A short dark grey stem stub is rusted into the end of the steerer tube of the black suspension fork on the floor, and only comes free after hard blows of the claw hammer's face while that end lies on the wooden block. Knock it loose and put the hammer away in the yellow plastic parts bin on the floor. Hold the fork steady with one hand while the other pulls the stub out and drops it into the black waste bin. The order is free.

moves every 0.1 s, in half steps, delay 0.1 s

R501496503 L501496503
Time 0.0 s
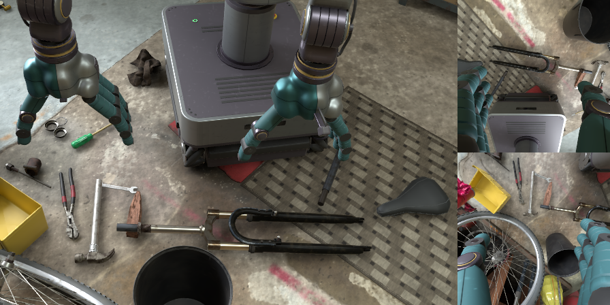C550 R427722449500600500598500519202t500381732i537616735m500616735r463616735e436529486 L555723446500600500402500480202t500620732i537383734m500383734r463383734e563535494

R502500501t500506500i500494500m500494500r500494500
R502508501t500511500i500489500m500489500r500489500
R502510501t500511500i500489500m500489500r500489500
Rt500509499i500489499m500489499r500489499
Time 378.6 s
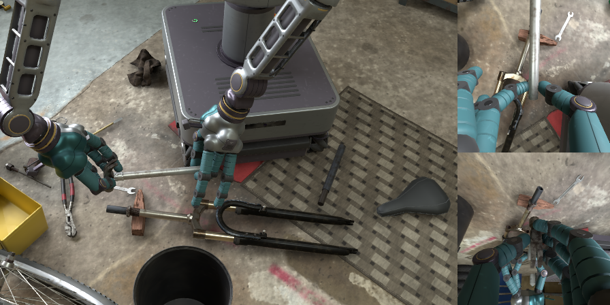C550 R434788465549586517465501594022t500478732i537511731m500528736r463510731e430625508 L498798486464593490473500596015t500523731i537375732m500480734r463376732e575616504

Rt500498499i500504500m500503499r500502499
Rt500493500i500512502m500505499r500512502 Lt500485494i500502501m500524489r500501500
Rt500490500i500517502m500508499r500517502 Lt500488496i500503501m500520492r500502501
Rt500491500i500515502m500504499r500516502 Lt500493498i500504502m500512496r500503501
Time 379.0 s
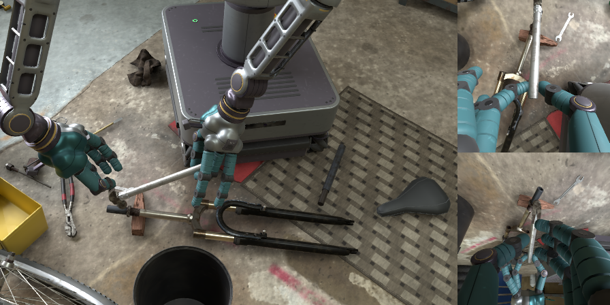C550 R434788465548586517465501594028t500475731i537516732m500531735r463515731e430624507 L498798486464593489472500596013t500522731i537375732m500481734r463376732e575616504

Rt500494500m500500499r500510501 Lt500494498i500502501m500511496r500501501
Ri500504501m500497500r500505501 Li500499500
Ri500502501r500502501 L499496502t500492497m500512495r500499499
Lt500493497r500499499
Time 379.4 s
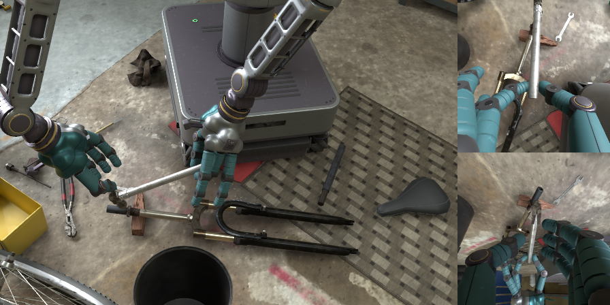C550 R434788465548586517465501594039t500466732i537530734m500533734r463531734e430624507 L498798486464593489472500596014t500523731i537377733m500480734r463377733e576616504

hold
hold
R504510502495502511500
R507524505494504521500
R510536508492508529500
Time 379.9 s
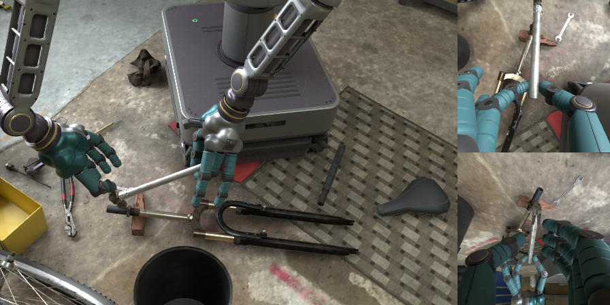C550 R434789465547587516465501594038t500466732i537531735m500532735r463532734e429622506 L498798486464593489472500596014t500523731i537376733m500480734r463377732e576616504

R507540509490508535500
R508542507489508537500
R510542508489508537500
R510546508492508529500
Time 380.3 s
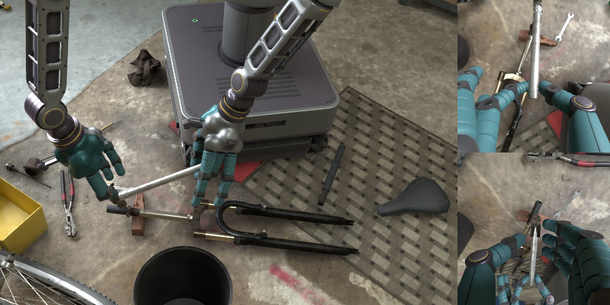C550 R435799466528596508471500596038t500466732i537531735m500532735r463532734e432612498 L498798486464593489472500596014t500523731i537376733m500480734r463377732e576616504

R510552508497506518500
R508556507501504503500
R506556507503502493500
R504548506503502488500
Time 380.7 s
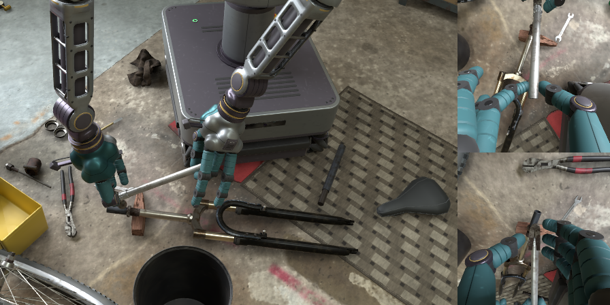C550 R436810468516599505475499597038t500466732i537531735m500532735r463532734e440619498 L498798486464593489472500596014t500523731i537376733m500480734r463377732e576616504

R505536504502502490500
R503518503
R502504501496500498500
R500496500
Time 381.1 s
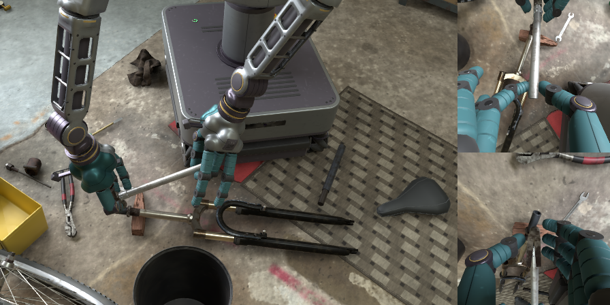C550 R438818469524597508476498597038t500466732i537531735m500532735r463532734e444636508 L498798486464593489472500596014t500523731i537376733m500480734r463377732e576616504

Rt500502500i500497500m500497500r500498500
Rt500508500i500492500m500491500r500492500
Rt500511500i500488500m500488500r500488500
Rt500503500i500499500m500499500r500499500
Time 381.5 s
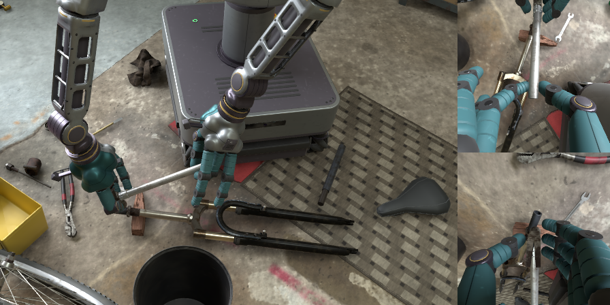C550 R438818468524597507476499597033t500468732i537529735m500529735r463530734e443635508 L498798486464593489472500596014t500523731i537376733m500480734r463377732e576616504

Rt500502499i500500499m500499499r500500499
Rt500508496i500498498m500496497r500499498
Rt500515493i500492497m500491496r500493497
Rt500515494
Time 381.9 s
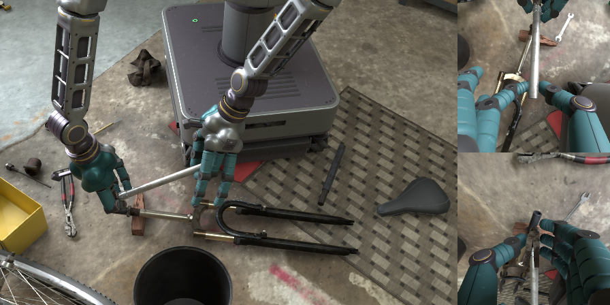C550 R438818468524597506476499597024t500474731i537524734m500526734r463525734e442635508 L498798486464593489472500596014t500523731i537376733m500480734r463377732e576616504

Rt500514495i500494498m500489497r500493498
R499486497498500504500t500512496m500488496 Lt500492497m500513495r500499500
R499474497496500509500m500487496r500492498 L502496501t500490496m500516494
R499456493496500516500t500512496i500498500m500486496 L503496499t500488496m500519493
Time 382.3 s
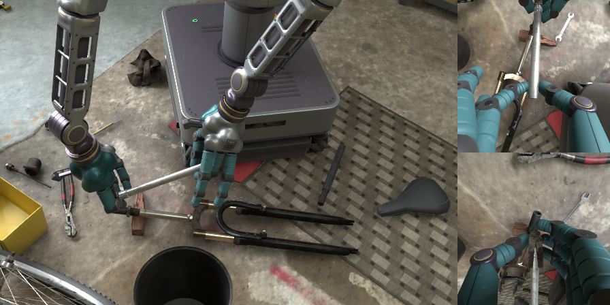C550 R438818468523597506476499597021t500478729i537516731m500527734r463523733e442634507 L498798486464593489472500596014t500523731i537376733m500480734r463376732e576616504

R500444494495498522500 L505496498t500486495m500521491
R501430492494498526500t500513495r500492498 L505496498t500483493m500525489
R507420494493498532500 L506496500t500482493m500526488
R509414493495500534500 L504494500500500500500t500483493
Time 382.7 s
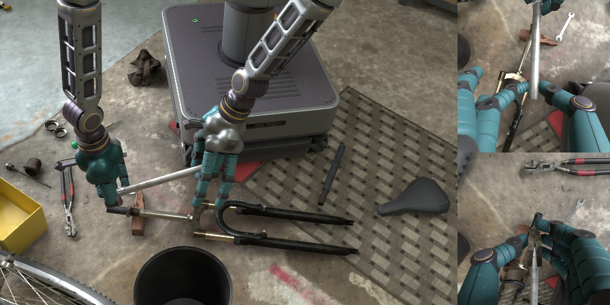C550 R437810467508600501475501597021t500477730i537515731m500526735r463522733e443615494 L499799486464593489472500596013t500522731i537376733m500481734r463376732e576616504

R513418495495500533500t500514495i500498500m500485496r500492498
R512430498497498529500 L501496498
R508446501498498525500
R506464500501500518500t500508497i500500499m500492497r500495498
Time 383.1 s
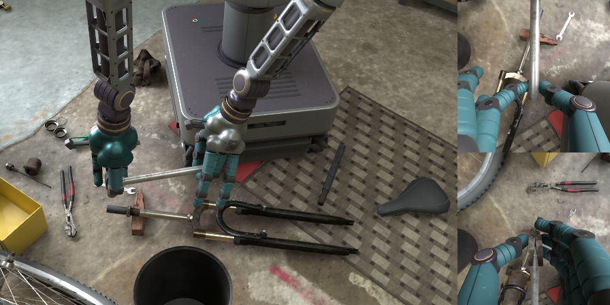C550 R437794466486599494473502596020t500477730i537514731m500526736r463522734e460598480 L500798485464593490472500596011t500522731i537376733m500482733r463376732e577616504

R500480500503502510500t500500499i500501500m500499499r500500499 Lt500493498i500501500m500510497r500502501
Rt500498500i500502500m500501499r500502500 Lt500498500i500503501m500503500r500503501
Rt500498500i500503501m500501499r500502500 Lt500503504i500459474m500489506r500460474
Rt500498500i500504501m500502500r500501500 Lt500501503
